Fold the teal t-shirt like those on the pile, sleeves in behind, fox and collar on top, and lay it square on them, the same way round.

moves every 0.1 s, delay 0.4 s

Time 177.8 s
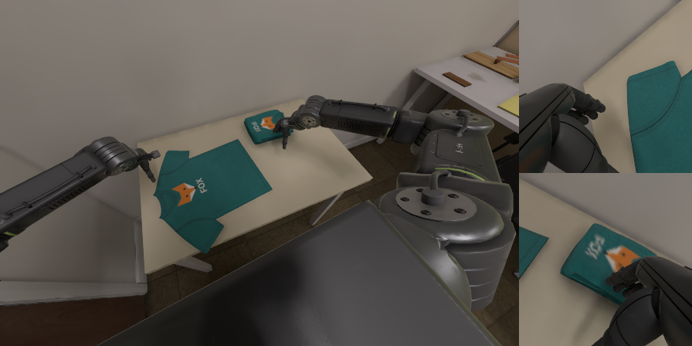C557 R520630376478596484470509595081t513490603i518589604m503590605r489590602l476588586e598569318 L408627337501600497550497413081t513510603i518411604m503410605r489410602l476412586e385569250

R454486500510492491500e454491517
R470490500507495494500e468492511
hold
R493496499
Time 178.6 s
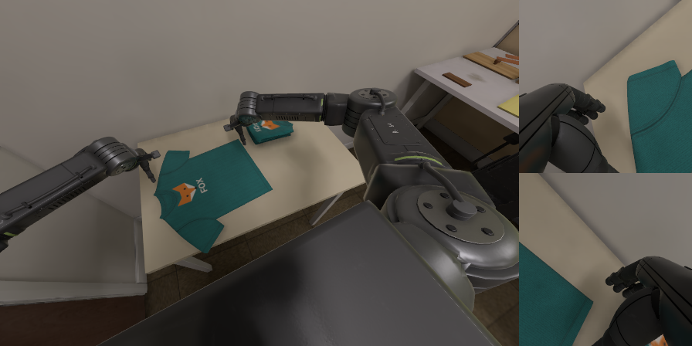C557 R480627378501600497451503587081t513490603i518589604m503590605r489590602l476588586e563569337 L408627337501600497550497413081t513510603i518411604m503410605r489410602l476412586e386569250

hold
hold
R501499498
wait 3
R501503499t500502501i500498501m500497500r500497500l500498501 L500504499t500498501i500502501m500503500r500503500l500502501
R501508499t500508501i500492501m500492500r500492500l500494503 L500509499501500500500t500492501i500508501m500508500r500508500l500506503
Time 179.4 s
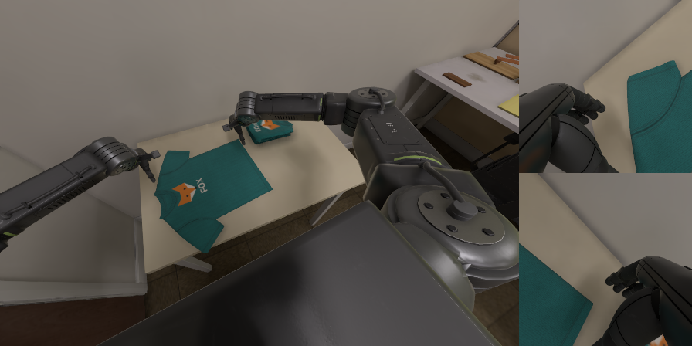C557 R480627378501600498451503587081t513490603i518589604m503590605r489590602l476588586e563569337 L408627337501600497550497413081t513510603i518411604m503410605r489410602l476412586e385569250

R500514499501500500500t500506501i500494501m500499500r500495500l500496502 L501515499t500494501i500506501m500501500r500506500l500504502
R500519498t500516503i500492502m500495500r500493500l500495502 L501519499t500484503i500508502m500505501r500507500l500505503
R500522498502500501500t500504500i500498500m500496500r500497500l500501500 L501522498501500501500t500496500i500503500m500504500r500503500l500499500
R501524498i500497499r500496500l500498501 L501524498502500501500r500503500l500501500
R501525498502500501500i500500499m500496500 L501525498m500504500l500502501
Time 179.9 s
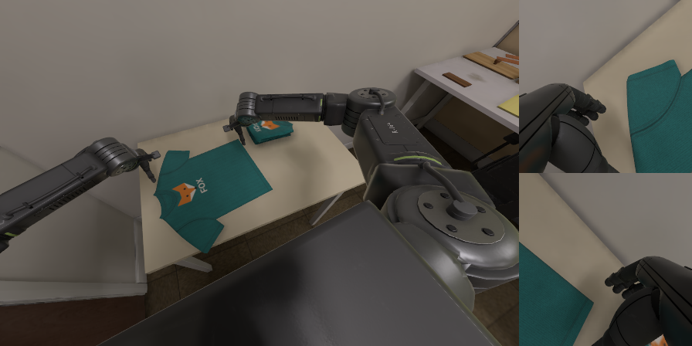C557 R480627378501600498451503587081t513491604i518588605m503588605r490588602l476586587e563569337 L408627337501600497550497413081t513509604i518412605m503412605r490412602l476414587e386570250

R501525498502500501500t500503500i500499500r500499500 L501526498502500501500t500495500i500501500e505511502
R500524499t500519500i500491501m500493500 L500525499t500480500i500510501m500507500
R500523499502500501500t500499500i500499500m500499500 L501523499502500501500t500501500i500500499m500501500
R500521498i500502499m500501500 L501520499i500497499
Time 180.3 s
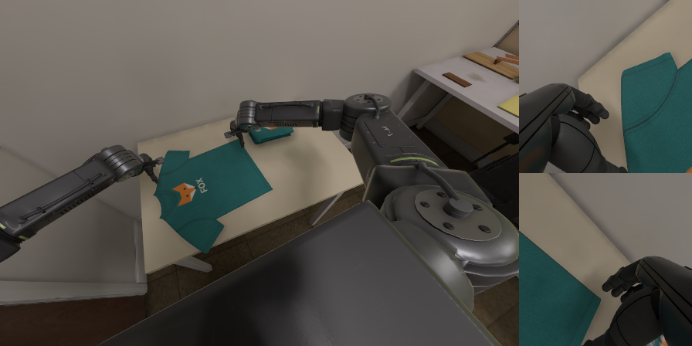C557 R480634378501600499451501587066t513502605i518579606m503581605r490580602l476583588e562572336 L408634337501600499550499413066t513498605i518421606m503419605r490420602l476417589e387573250

R501518498i500505499 L501517498i500495499m500497500
R501512498 L500512498t500505499
hold
hold
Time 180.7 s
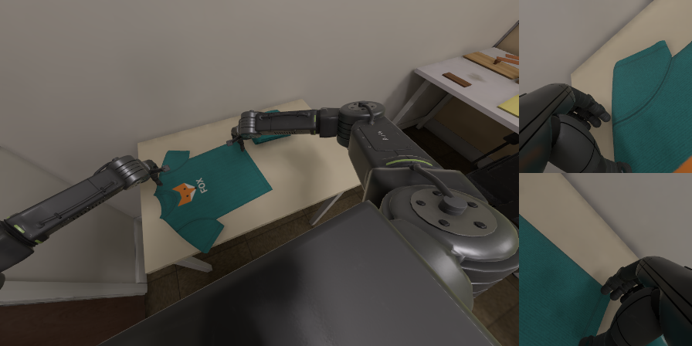C557 R480642378500600500451500587052t513511605i518574606m503576605r490579602l476581589e561576335 L408642337500600500550500413050t513488605i518427606m503424606r490420602l476420590e388576250

hold
hold
R500501499 L501501500
R500502500 L502502500
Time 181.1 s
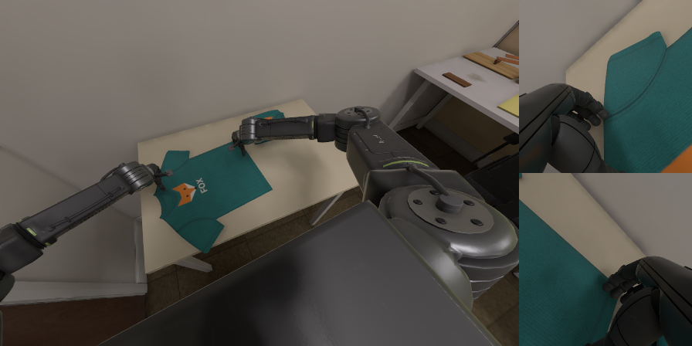C557 R480646377500600501450499587065t513500605i518579605m503578605r490579602l476581589e560579334 L408646337499600501550501413065t513499604i518422605m503421606r490420602l476420590e389579250

R500504500 L502504500
R500505500 L502505500
R500505499 L502506500
R500504499 L502505500
R500503499 L502503500
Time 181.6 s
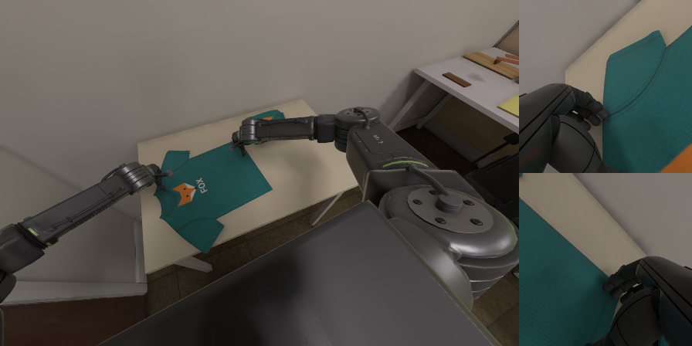C557 R480647377500600501451499587066t513500605i518579605m503578605r490579602l476581589e560579334 L408647337499600501550501413066t513500604i518422605m503421606r490420602l476420590e389579250

hold
hold
hold
hold
